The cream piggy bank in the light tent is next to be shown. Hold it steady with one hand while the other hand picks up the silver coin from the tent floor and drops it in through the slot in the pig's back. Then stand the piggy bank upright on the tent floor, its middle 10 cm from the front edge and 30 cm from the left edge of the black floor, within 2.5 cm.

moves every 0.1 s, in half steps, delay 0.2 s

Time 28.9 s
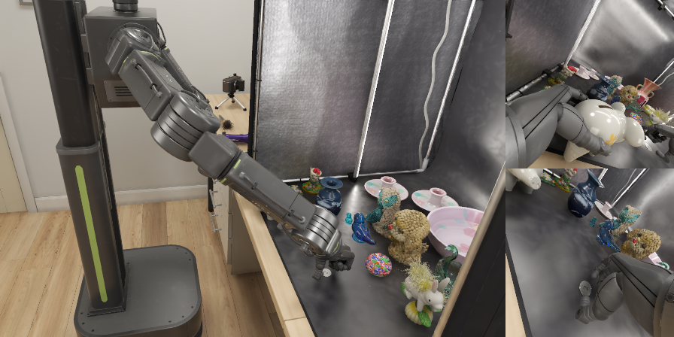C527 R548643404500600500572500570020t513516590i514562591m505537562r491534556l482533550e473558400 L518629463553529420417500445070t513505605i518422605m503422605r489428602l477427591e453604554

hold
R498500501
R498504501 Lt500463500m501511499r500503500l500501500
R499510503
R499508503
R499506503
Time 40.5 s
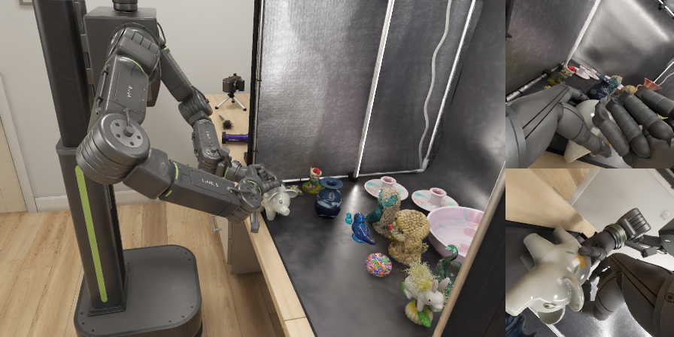C527 R519617462580504560440514579009t514523591i515554591m506536557r492535551l482534546e444567391 L518629463553529420417500445070t512505605i518422605m504422606r490428602l477427592e453604554

Rt500499500i500501500 Lt499467501
Rt500498500i500502500
Rt500497500i500503500
Rt499494500i499507500m500500502r500500502l500500501
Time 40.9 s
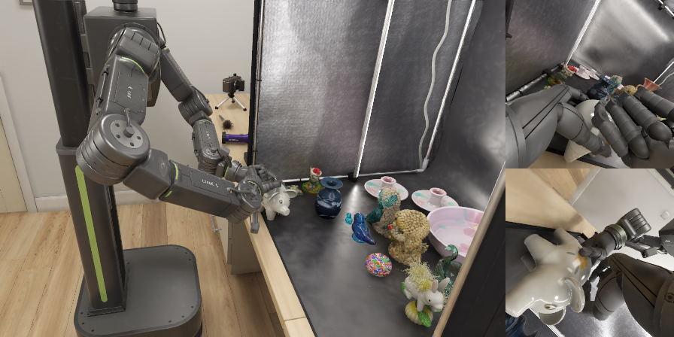C527 R519617462580504560440514579010t514523591i515554591m506536557r492535551l482534546e444567391 L518629463553529420417500445070t513505605i518422605m504422606r490428602l477427592e453604554

Rm500500504
Rm500500504l500500502
Rt500499500m500500503r500500502
hold
